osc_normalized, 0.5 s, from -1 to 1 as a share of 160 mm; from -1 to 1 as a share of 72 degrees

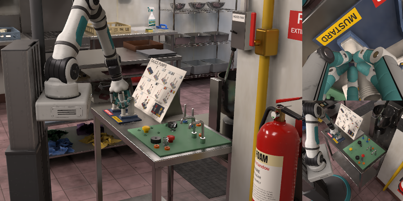R 311 444 80, 20 7 -98, 91 35 21, 14, tips 0 -15 145, 14 -4 145, 9 12 145, -9 12 145, -14 -4 146. Base. Camera 297 -1760 756, 7 96 -28, 100 -7 0

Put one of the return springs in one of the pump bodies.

[0.094, -0.151, 0.399, -0.005, 0.024, -0.006, 0.55, 0.000, -0.074, 0.009, 0.077, -0.026, 0.009, 0.043, 0.059, 0.011, -0.046, 0.060, 0.011, -0.069, -0.025, 0.006, 0.000, 0.000, 0.000]
